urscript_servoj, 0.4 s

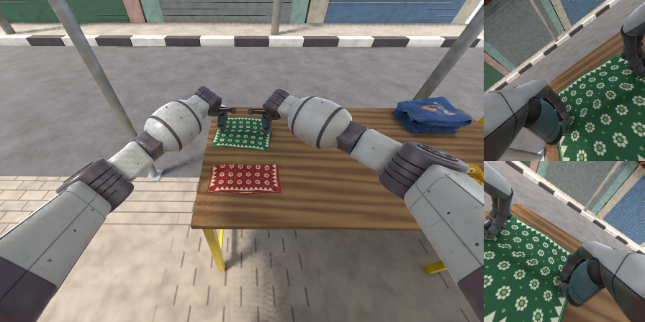R joints 90 27 -74 71 38 -62 55, 937 -118 819, 0 0 -100, 100 -8 0, 7, tips 23 49 150, 30 74 152, 6 78 153. L joints 82 20 -55 64 33 -62 33, 962 100 817, 1 1 -100, -100 8 -1, 2, tips 23 -52 148, 30 -72 152, 6 -77 152. Torso joints 459. Base. Head 0 48. Camera 205 0 1415, 67 0 -74, 0 -100 0
servoj([1.5667, 0.4693, -1.2846, 1.2405, 0.6620, -1.0902, 0.9531]) # right
rq_move(240) # right
set_thumb([0.023, 0.049, 0.150]) # right
set_index([0.030, 0.074, 0.152]) # right
set_middle([0.006, 0.078, 0.153]) # right
servoj([1.4354, 0.3502, -0.9653, 1.1248, 0.5807, -1.0807, 0.5761]) # left
rq_move(251) # left
set_thumb([0.023, -0.052, 0.148]) # left
set_index([0.030, -0.072, 0.152]) # left
set_middle([0.006, -0.077, 0.152]) # left
set_torso([0.459])
set_base([0.000, 0.000, 0.0000])
set_head([0.0005, 0.8394])

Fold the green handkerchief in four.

servoj([1.5644, 0.4645, -1.2853, 1.2292, 0.6644, -1.0860, 0.9488]) # right
rq_move(217) # right
set_thumb([0.022, 0.040, 0.152]) # right
set_index([0.030, 0.077, 0.153]) # right
set_middle([0.006, 0.078, 0.154]) # right
servoj([1.4345, 0.3462, -0.9658, 1.1142, 0.5816, -1.0757, 0.5724]) # left
rq_move(225) # left
set_thumb([0.022, -0.041, 0.153]) # left
set_index([0.030, -0.076, 0.154]) # left
set_middle([0.006, -0.077, 0.153]) # left
set_base([0.000, 0.000, 0.0003])
set_head([-0.0020, 0.8400])
